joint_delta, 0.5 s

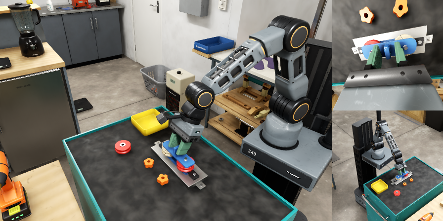R joints 20 16 108 7 34 164, 529 -157 72, 39 -7 -92, -16 -99 1, 34. Torso joints 503. Base. Camera 975 249 598, -59 -61 -54, -72 69 0

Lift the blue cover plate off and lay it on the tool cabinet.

R500501500500499499466 B500500500
